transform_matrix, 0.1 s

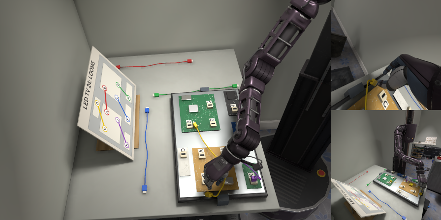R 620 -207 124, 14 -4 -99, 88 -44 15, 10, tips 13 23 105, 13 55 105, 5 37 62, -8 34 56, -18 33 50. Base. Camera 1019 -71 1040, -50 -38 -78, -55 83 -6
matrix: 0.445 0.884 0.144 0.620 0.895 -0.444 -0.037 -0.207 0.031 0.145 -0.989 0.124; gripper: 0.010; thumb: 0.013 0.023 0.105; index: 0.013 0.055 0.105; middle: 0.005 0.037 0.062; ring: -0.008 0.034 0.056; little: -0.018 0.033 0.050
base: 0.000 0.000 0.000

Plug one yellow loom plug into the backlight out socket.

matrix: 0.295 0.951 0.093 0.625 0.952 -0.284 -0.114 -0.202 -0.082 0.122 -0.989 0.118; gripper: 0.009; little: -0.018 0.033 0.049
